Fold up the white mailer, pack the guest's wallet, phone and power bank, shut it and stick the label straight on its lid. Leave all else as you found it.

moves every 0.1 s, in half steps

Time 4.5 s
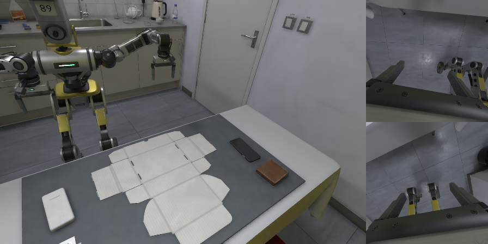C536 R354632435500600500408500461110e282587432 L482623524500600500408500461110e454582589

hold
R500494500 L500494500
R500480500e500482500 L500480500e500482500
R500464500e500464500 L500464500e500464500
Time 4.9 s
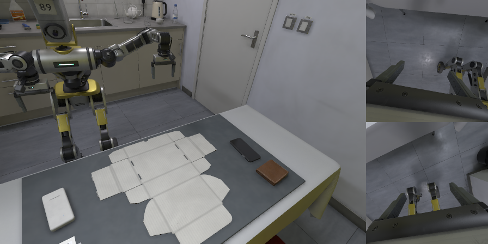C536 R354628435500600500408500461110e282586432 L482620524500600500408500461110e454580588

R500454500e500454500 L500454500e500456500
R500454500e500456500 L500454500e500456500
R500458500e500458500 L500458500e500458500
R500472500e500464500 L500470500e500462502
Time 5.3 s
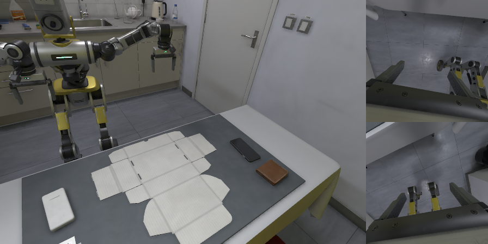C536 R354619435500600500408500461110e282576432 L482611524500600500408500461110e454571588

R500488500
hold
hold
hold
hold
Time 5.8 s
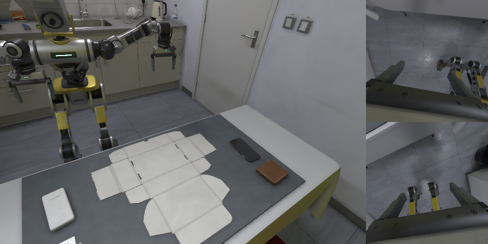C536 R354618435500600500408500461110e282574432 L482610524500600500408500461110e454568588

hold
B501500505
B501500513
B502500522
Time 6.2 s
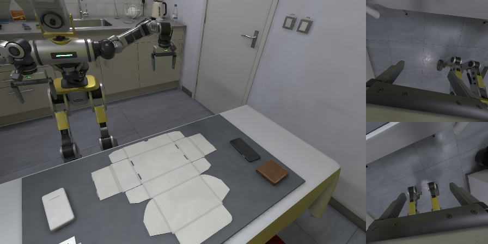C536 R356618435500600500409500458110e284574430 L483610527500600500409500458110e453568590

L500500502 B503500530
R502500500 B505500538
B505500545
L502500502 B506500552
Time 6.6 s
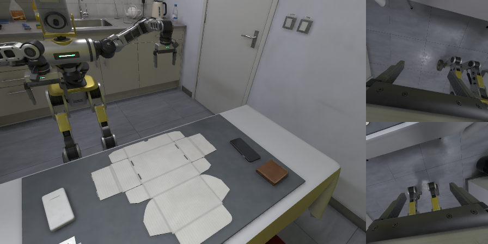C536 R370618436500600500415500447110e297574423 L484610543500600500415500448110e447568601

B506501559
B507501565
B508500569
B508500573
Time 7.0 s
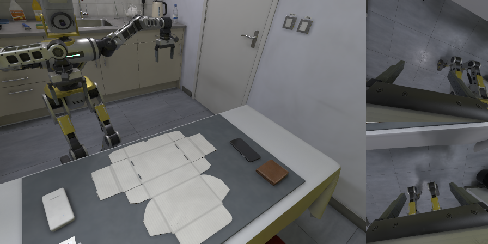C536 R391618441500600500427500431110e321574414 L481610568500600500427500432110e433568617

R500500500 B508501577
L500500502 B509501580
B509501581
B509500581
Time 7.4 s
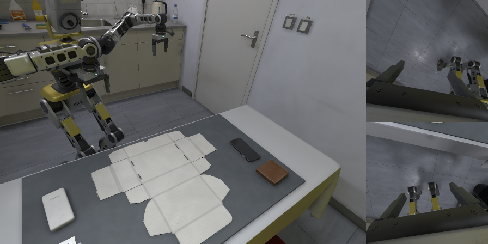C536 R414618452500600500446500416110e353574409 L471610598500600500446500416110e413568633

B509500581
B509501580
B508501578
B508501575
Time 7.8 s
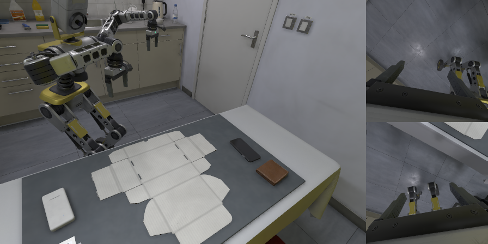C536 R434618469500600500468500405110e385574412 L454610624500600500468500405110e389568644

R500500500 B508500571
B507500566
B506501561
B506501555
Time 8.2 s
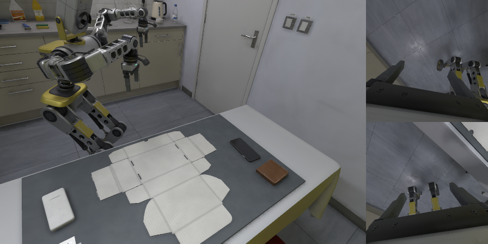C536 R447618486500600500487500401110e411574421 L435610642500600500487500401110e367568649

B506500548
R500500498 L502500498 B505500540
B503500533
B502500525
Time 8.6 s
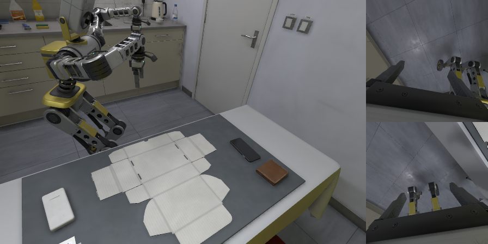C536 R453618497500600500499500400110e426574429 L423610650500600500499500400110e354568649

R498500500 B502500516
R498500498 L502498498 B501500507
L502500498
hold
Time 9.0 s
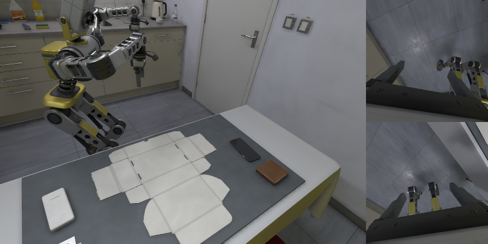C536 R453618498500600500501500400110e429574431 L421610651500600500501500400110e351568649

hold
L500500500
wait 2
B501500499
B504500494
B510500485
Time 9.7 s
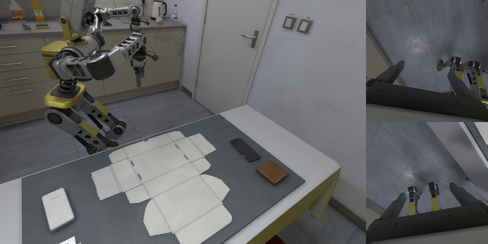C536 R454618497500600500500500400110e429574430 L424610650500600500499500400110e352568649

B516500475
L504500499 B522499465
R500500498 B528499457
B533498449
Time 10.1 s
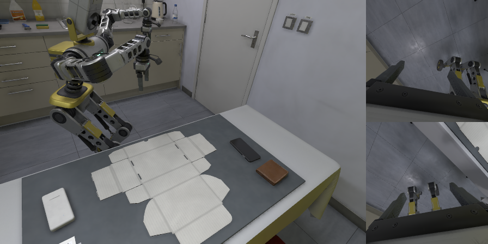C536 R461618485500600500488500401110e428574423 L448610641500600500488500401110e374568649

L502502498 B538498442
B542498435
B545497430
B548497426
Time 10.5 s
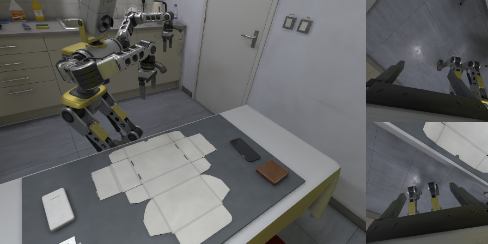C536 R469618464500600500469500405110e425574409 L489610618500600500468500405110e415569642

B550496423
B551496421
B551496420
R498500500 B551496420
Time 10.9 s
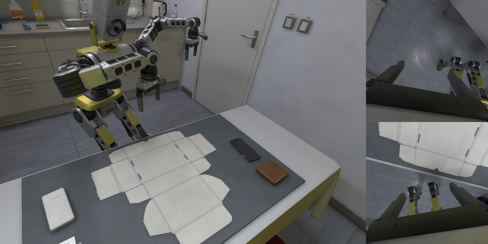C536 R473618436500600500447500415110e417574394 L530610581500600500446500416110e464569622

R498500500 B550496422
B548497425
B546497429
B543497433
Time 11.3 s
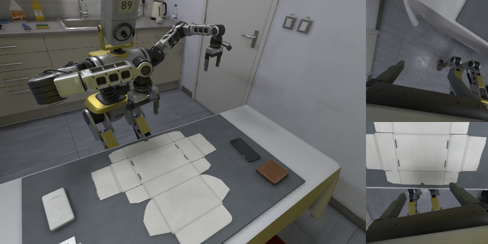C536 R470618409500600500429500430110e407574381 L558610539500600501429500430110e504569592

B539498439
R500500500 B534498446
B529499455
B524499463
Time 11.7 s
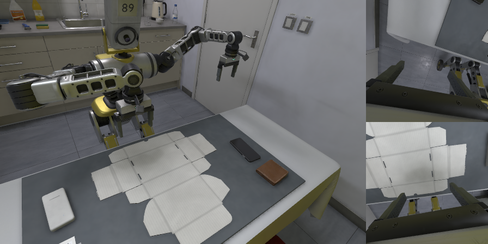C536 R465618392500600500419500442110e397574374 L572610506500600501419500442110e528569565

L500500502 B519500471
B512500480
R502500502 B506500490
L499498504
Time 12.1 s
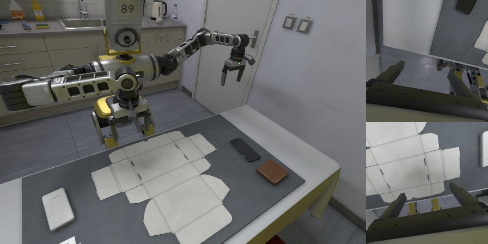C536 R463618387500600500416500446110e393574371 L576610495500600501416500446110e537569554

hold
L500500502
hold
hold
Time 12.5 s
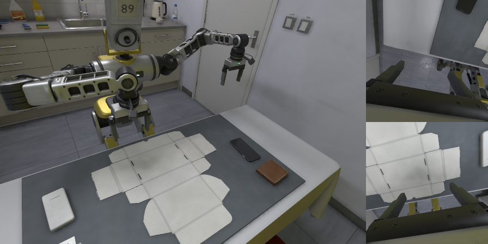C536 R463618387500600500416500446110e393574371 L575610496500600500416500446110e536568555

R493504494500500500460 L500500500500500500460
R484508488500500500460 L500500500500500500460
R467516474500500500460 L500500500500500500460
R449526460500500500460 L500500500500500500460
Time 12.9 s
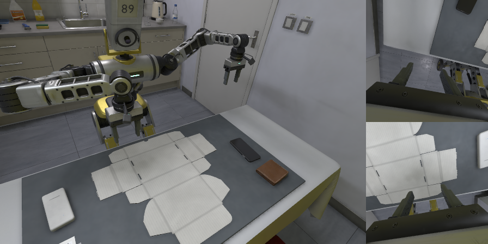C536 R458621383500600500416500446053e389576371 L576610496500600500416500446054e536568555

R432534448500502500460 L500500500500500500460
R421538440500502500463 L500500500500500500461
R418540437
R420540437e425524522
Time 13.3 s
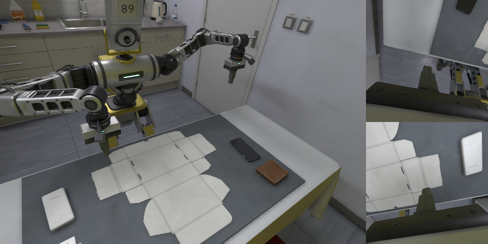C536 R441629370501600500416501447000e371583373 L576610496500600500416500446000e536568555

R428534445
R440528454
R460520469500502502500
R477510483
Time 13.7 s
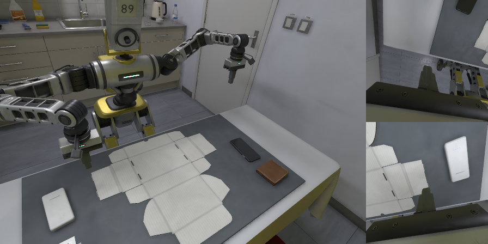C536 R430635361500600500415500447000e360587377 L575610496500600500416500446000e536568555

R492504492 L500500500
hold
hold
hold
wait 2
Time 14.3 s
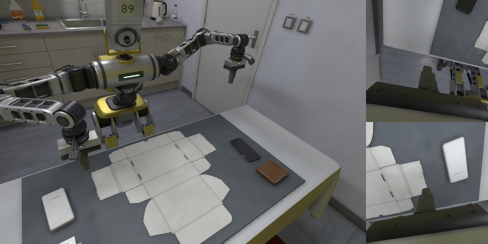C536 R429635360500600500415500447000e360587378 L575610496500600500416500446000e536568555

L500504498
L499512494500498502500e509512498
L499524485499496506500e517526496
L497534477496496507500e524538493
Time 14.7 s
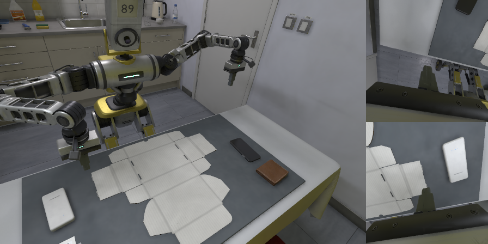C536 R429635360500600500415500447000e360587378 L575614493497600499417498444000e538571554

L493542466496494507500e532548486
L490550453498494510500e540556476
L486554442498496510500e545562465
L483554431498498510500e547566455
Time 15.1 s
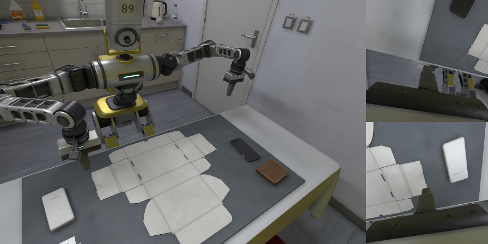C536 R429635360500600500415500447000e360587378 L573625482491600497419491442000e546583549

L474550421500498508500e545562442
L468544411501500504500e544558432
Re500498502 L461538405502502500500e542552423
L458528405502504498500e537542418
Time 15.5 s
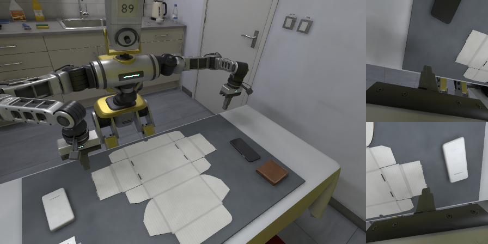C536 R429635360500600500415500447000e360587378 L565634463488599498419489442000e556596534

L455518406501504494500e530532412
L454512412502504492500e523522413
L456504423502506492500e517510422
L459498434500506490500e512504429
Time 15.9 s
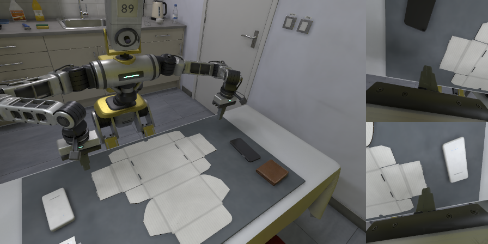C536 R429635360500600500415500447000e360587378 L556636444494600500417495445000e562601515

L463498445498504489500e507502442
L471498457500504492500e503502449
L480496471499502494500e501498466
L489498485
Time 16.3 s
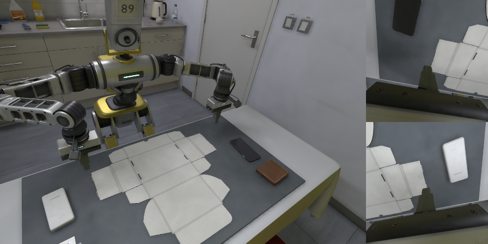C536 R429635360500600500415500447000e360587378 L550635436500600500415500447000e563601504

L497500495
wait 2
L500500500
R500506500 L500506500
R500518500 L498516498
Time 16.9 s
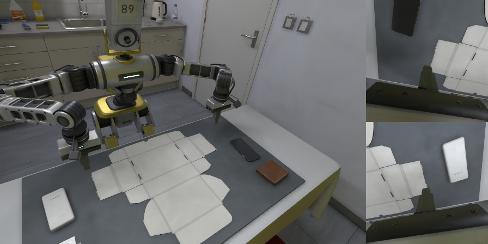C536 R429635360500600500415500447000e360587378 L550636436500600500415500447000e563601504

R498538498 L499538496
R499556496 L497558495
R497572495 L497574495
R497582495 L495580493500502498500
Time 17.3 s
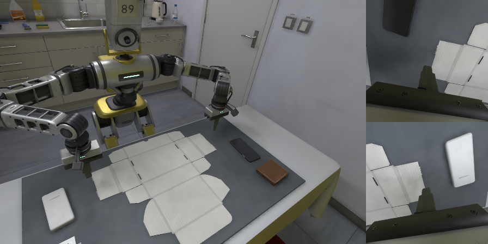C536 R429647360500600500415500447000e359591378 L549647435500600500415500447000e562605504

R497576495 L495574493
R499560496 L497560493
R499538496 L499540496
R500522498e500498498 L498522498
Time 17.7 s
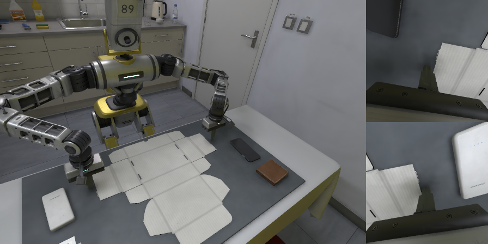C536 R429660359500600500415500447000e360595377 L549660433500600500415500447000e561610504

R500508500
hold
hold
R503504503 L497502497
R507502504 L493500496
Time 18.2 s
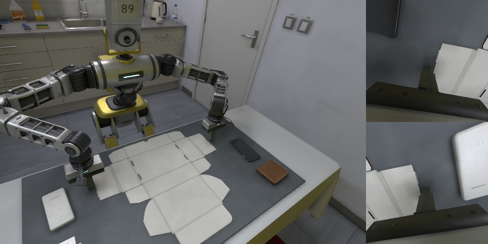C536 R429661359500600500415500447000e360594377 L548661433501600500415501447000e561610504

R511500506 L489498494
R512500509 L489498494
R509498506 L495496497
R505494503 L497492497
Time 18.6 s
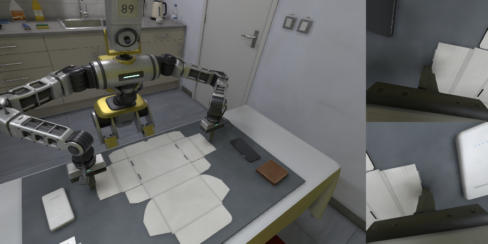C536 R430661359499600500415499447000e361594377 L547661432501600500415501447000e561611503

R507482504 L495482497
R509470506 L491470494
R516458510 L484458490
R525450516 L475452484
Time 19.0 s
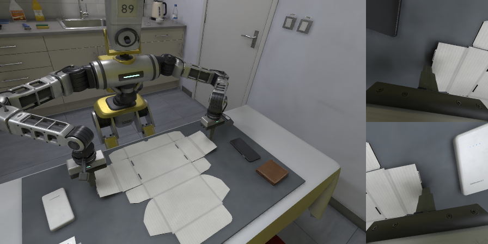C536 R431655360499600499415498448000e362593376 L546655432502600501415502447000e562609501

R536450522 L464454478
R543458526 L457460474e500486463
R549470529503498497500 L451470471
R554482532 L448482468
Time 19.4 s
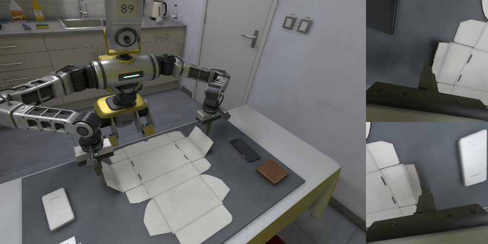C536 R438645365499600500415499447000e367589374 L539645427502600500415502447000e561606493

R552492532 L446496468e493492456
R546496531 L451504471e494486462
R529500519 L469500481
R505502503 L493500496
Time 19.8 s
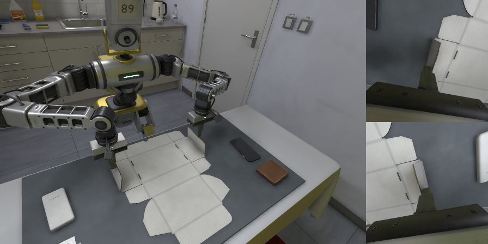C536 R447644370500600500415500447000e375589371 L530644422501600500415501447000e560604485

R475502484 L525502516
R452502469 L549504529
R442502465 L558502535
R449500464 L555498530
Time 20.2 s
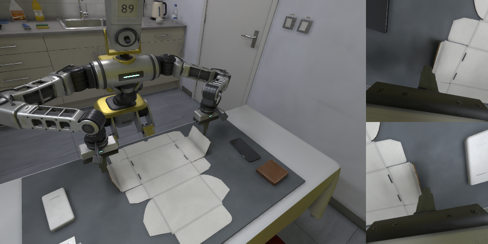C536 R439645365500600500415500447000e367590374 L538645427500600500415500447000e562604493

R477486464 L544486506
R509476459 L533476472
R550482452e556484480 L521482435
R577496447e584484473 L512496408
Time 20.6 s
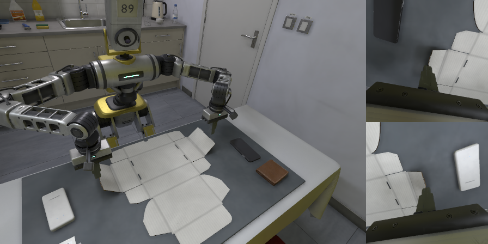C536 R440641356500600501415500447000e370588373 L545641422500600500415500447000e561602490

R585516449e592500475 L507516401
R579534456e586512482 L506532407
R560560470 L501560433
R538580484 L497580458
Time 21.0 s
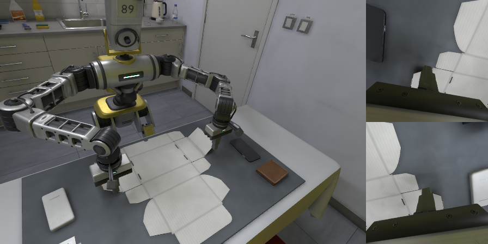C536 R457648347500600501415500447000e388590369 L547648403500600501415500447000e556605473

R521574496 L495574478
R514554503 L492554488e493518494
R513530507 L488530491e495506495
R514512509 L484512490
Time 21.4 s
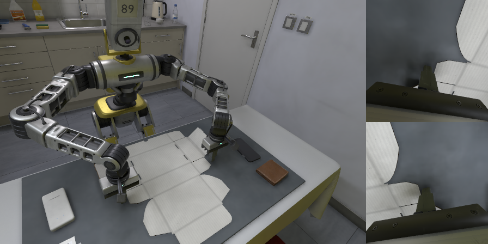C536 R461661347500600501415500447000e393595369 L545661399500600500415501448000e554609471

R513502507 L488502491
R509500506 L493498494
R505494503 L497492497
R505484503500500498500 L495484497498500502500
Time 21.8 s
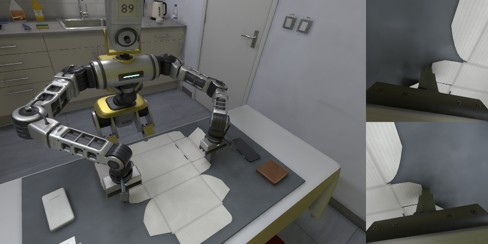C536 R462660348500600500415500447000e394595368 L543660398501600501415501447000e553609469

R509468506501500496500 L491470496497500503500
R514456509503500495500 L483456492497500505500
R525450516504498493500 L473450484496500507500
R536450522504498493500 L464450478496502507500
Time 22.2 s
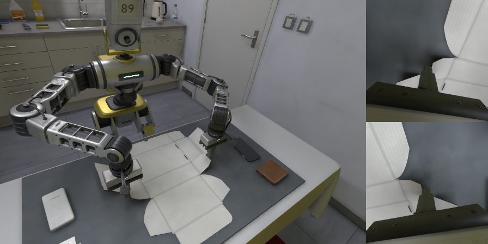C536 R464652349502600501415502447000e394592368 L541652397498600499415498447000e553606468

R547458529506500493500 L453458471494502507500
R552470532506500493500 L448470468496502507500
R556486535504500493500 L444486467496500507500
R558500535503500495500 L444500467497500505500
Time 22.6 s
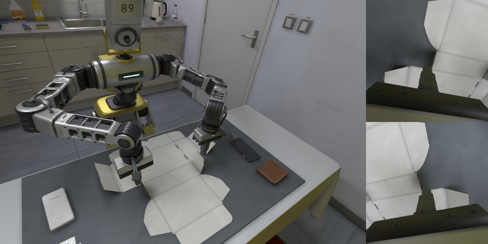C536 R474644355507600504415508447000e400590369 L531644391494600496415493447000e550604462

R554512534503500497500 L446514468497500505500
R550520532503500497500 L448528468
R541534526 L459544474
R531544519 L471556483e483518484
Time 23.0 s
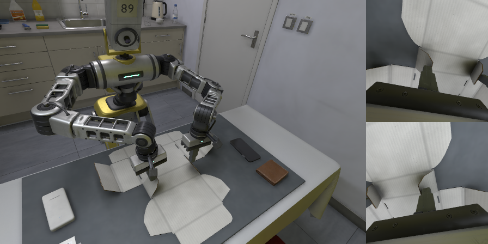C536 R485649362509599505416510447000e409592370 L520647383491599493416489448000e544606455

R520550511 L487562493
R511548505 L493556496
R502536502 L497534497
R500520500 L498518500
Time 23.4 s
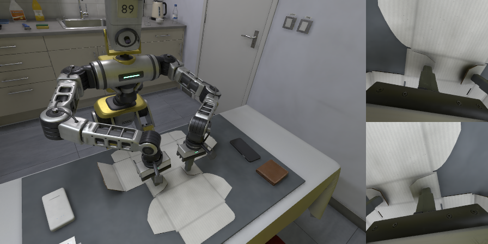C536 R488658364509599506416511448000e412597370 L518658382492599494416490447000e543610454

R500508500 L500508500
hold
hold
R502490500 L500494500
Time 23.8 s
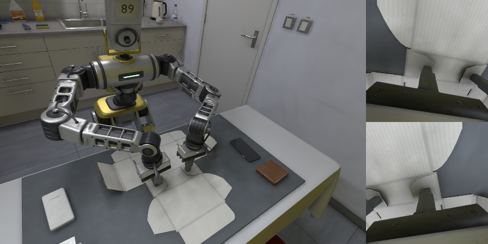C536 R488659364509599506416511448000e412597370 L518658382492599494416490447000e543610455

R504474501 L502478502
R507444504500498502500 L505444505502500498500
R504422509e508456502 L507422514
R483428523498500502500e480452498 L502428537500500498500
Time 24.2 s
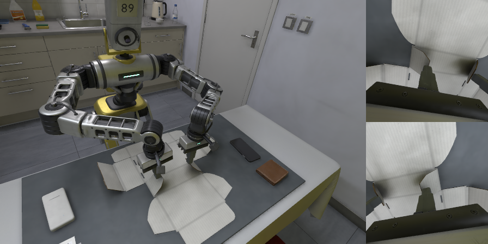C536 R489646365508600505416510447000e413592371 L519646385493600495416491447000e544605454

R455452537497500503500e459470493 L498452565501500496500
R430482548e432488491 L493484587503500497500
R415502553499500504500 L490502600503500497500e543508567
R404516553499500504500 L492516609505500497500
